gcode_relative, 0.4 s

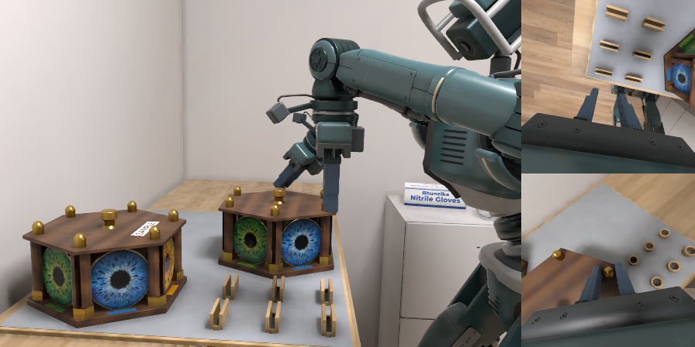R 452 -139 154, 56 -38 -74, -56 -83 0, 26. L 386 288 206, 0 0 -100, -6 -100 0, 36. Base. Camera 467 1045 373, 3 -99 -17, -100 -4 1

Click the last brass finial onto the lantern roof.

T1 G91 G1 X-5.6 Y-16.2 Z40.7 A2.2 B3.3 C0.1 S40.0
